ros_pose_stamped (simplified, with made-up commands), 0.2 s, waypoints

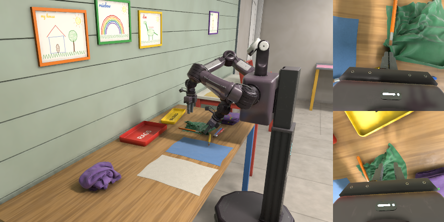R 534 -60 879, 0 -1 -100, -9 -100 1, 30. L 350 73 804, 53 0 -85, 3 -100 2, 2. Base. Camera -280 1641 1486, 49 -82 -31, -86 -51 0
right_pose: {position: {x: 0.5338, y: -0.0602, z: 0.8786}, orientation: {x: 0.999, y: -0.047, z: 0.001, w: 0.004}}
right_gripper: {position: 0.0297}
left_pose: {position: {x: 0.3500, y: 0.0725, z: 0.8040}, orientation: {x: 0.961, y: 0.014, z: 0.275, w: 0.004}}
left_gripper: {position: 0.0018}
base: {forward: 0.0000, left: 0.0000, turn_left: 0.000}

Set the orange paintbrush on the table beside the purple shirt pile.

right_pose: {position: {x: 0.5351, y: -0.0262, z: 0.8650}, orientation: {x: 0.999, y: -0.047, z: 0.001, w: 0.004}}
left_pose: {position: {x: 0.3497, y: 0.0721, z: 0.8042}, orientation: {x: 0.961, y: 0.015, z: 0.275, w: 0.004}}
left_gripper: {position: 0.0000}
base: {forward: 0.0001, left: 0.0000, turn_left: 0.000}
